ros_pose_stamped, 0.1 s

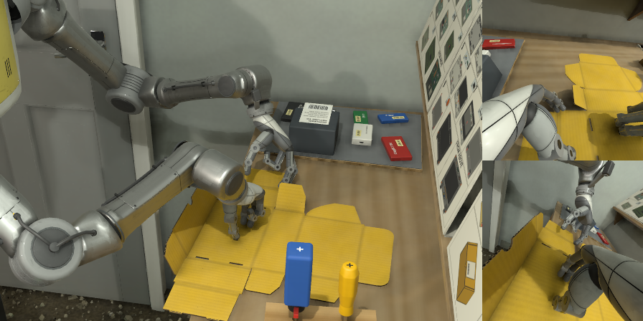R 602 91 18, 0 0 -100, 32 95 0, 36, tips 14 25 133, 25 78 135, 7 77 135, -10 43 71. L 627 267 39, -25 -62 -74, -90 -14 42, 73, tips 12 -8 134, 26 -94 135, 9 -100 135, -11 -43 71. Base. Camera 809 -995 880, -16 83 -53, 98 18 -1
right_pose: {position: {x: 0.6017, y: 0.0908, z: 0.0182}, orientation: {x: 0.160, y: 0.987, z: 0.002, w: 0.000}}
right_gripper: {position: 0.0359}
right_thumb: {thumb_x: 0.0144, thumb_y: 0.0250, thumb_z: 0.1334}
right_index: {index_x: 0.0255, index_y: 0.0777, index_z: 0.1351}
right_middle: {middle_x: 0.0072, middle_y: 0.0765, middle_z: 0.1350}
right_ring: {ring_x: -0.0104, ring_y: 0.0435, ring_z: 0.0713}
left_pose: {position: {x: 0.6267, y: 0.2666, z: 0.0387}, orientation: {x: 0.748, y: -0.558, z: 0.088, w: 0.347}}
left_gripper: {position: 0.0731}
left_thumb: {thumb_x: 0.0116, thumb_y: -0.0078, thumb_z: 0.1336}
left_index: {index_x: 0.0255, index_y: -0.0938, index_z: 0.1352}
left_middle: {middle_x: 0.0093, middle_y: -0.1004, middle_z: 0.1354}
left_ring: {ring_x: -0.0109, ring_y: -0.0431, ring_z: 0.0714}
base: {forward: 0.0000, left: 0.0000, turn_left: 0.000}

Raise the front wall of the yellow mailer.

right_pose: {position: {x: 0.6021, y: 0.0874, z: 0.0051}, orientation: {x: 0.163, y: 0.987, z: -0.006, w: 0.000}}
right_gripper: {position: 0.0365}
right_thumb: {thumb_x: 0.0144, thumb_y: 0.0248, thumb_z: 0.1346}
right_index: {index_x: 0.0246, index_y: 0.0800, index_z: 0.1357}
right_middle: {middle_x: 0.0076, middle_y: 0.0763, middle_z: 0.1354}
right_ring: {ring_x: -0.0104, ring_y: 0.0435, ring_z: 0.0714}
left_pose: {position: {x: 0.6252, y: 0.2679, z: 0.0344}, orientation: {x: 0.751, y: -0.553, z: 0.081, w: 0.351}}
left_gripper: {position: 0.0573}
left_thumb: {thumb_x: 0.0116, thumb_y: -0.0076, thumb_z: 0.1336}
left_index: {index_x: 0.0258, index_y: -0.0933, index_z: 0.1358}
left_middle: {middle_x: 0.0043, middle_y: -0.0884, middle_z: 0.1344}
base: {forward: -0.0001, left: 0.0000, turn_left: 0.000}
